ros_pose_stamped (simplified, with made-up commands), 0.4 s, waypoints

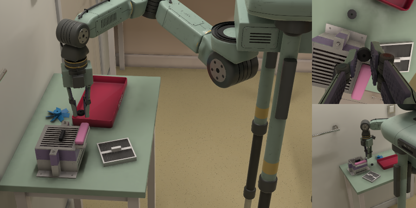R 663 65 866, 0 0 -100, -95 -30 0, 20. Base. Camera 328 1284 1690, 8 -84 -54, -100 -9 0
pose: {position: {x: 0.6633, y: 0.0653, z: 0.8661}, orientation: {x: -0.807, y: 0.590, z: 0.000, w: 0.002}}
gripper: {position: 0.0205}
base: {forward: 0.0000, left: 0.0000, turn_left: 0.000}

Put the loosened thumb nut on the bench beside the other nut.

pose: {position: {x: 0.6493, y: 0.0217, z: 0.7954}, orientation: {x: -0.561, y: 0.828, z: -0.002, w: 0.000}}
gripper: {position: 0.0149}
